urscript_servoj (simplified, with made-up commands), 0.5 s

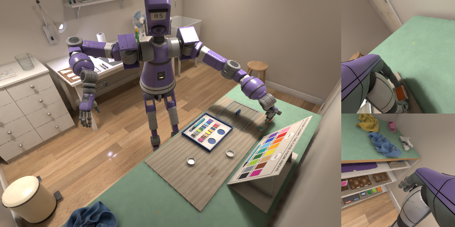R joints 85 116 -80 135 -123 52 -121, 312 -451 187, 0 0 -100, 91 -43 0, 96, tips 15 -12 123, 21 106 124, 4 106 125, -13 107 122. L joints 79 46 -68 34 41 -82 106, 486 598 25, 0 0 -100, 38 -92 0, 19, tips 15 -23 124, 15 -70 125, 7 -43 74, -10 -40 66. Torso joints 494. Base. Camera 1157 -237 854, -73 19 -65, 28 96 -3
right: servoj([1.4793, 2.0293, -1.3951, 2.3509, -2.1388, 0.9101, -2.1063])
right: rq_move(0)
right: set_thumb([0.015, -0.012, 0.123])
right: set_index([0.021, 0.106, 0.124])
right: set_middle([0.004, 0.106, 0.125])
right: set_ring([-0.013, 0.107, 0.122])
left: servoj([1.3736, 0.8048, -1.1789, 0.5925, 0.7162, -1.4360, 1.8474])
left: rq_move(204)
left: set_thumb([0.015, -0.023, 0.124])
left: set_index([0.015, -0.070, 0.125])
left: set_middle([0.007, -0.043, 0.074])
left: set_ring([-0.010, -0.040, 0.066])
set_torso([0.494])
set_base([0.000, 0.000, 0.0000])

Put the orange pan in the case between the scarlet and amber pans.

right: servoj([1.4794, 2.0301, -1.3953, 2.3515, -2.1388, 0.9097, -2.1064])
left: servoj([1.3769, 0.8360, -1.1742, 0.6545, 0.7164, -1.4698, 1.8550])
left: rq_move(255)
left: set_thumb([0.016, -0.033, 0.123])
left: set_index([0.016, -0.059, 0.124])
left: set_middle([0.007, -0.043, 0.071])
left: set_ring([-0.010, -0.040, 0.063])
